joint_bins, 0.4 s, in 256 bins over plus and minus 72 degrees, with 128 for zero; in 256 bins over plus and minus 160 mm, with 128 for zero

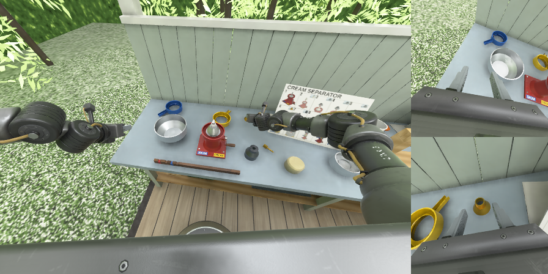R joints 73 35 -110 70 -9 -36 -65, 766 -337 841, 82 -9 -57, -11 -99 0, 58. L joints 101 62 -114 132 -47 -49 -38, 545 341 1010, 77 -2 -64, -3 -100 0, 50. Torso joints 759. Base. Camera 125 -4 1449, 62 -3 -78, -4 -100 0

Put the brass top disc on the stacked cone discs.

123 116 129 101 129 143 127 133 128 128 128 128 128 128 128 117 128 128 128 128
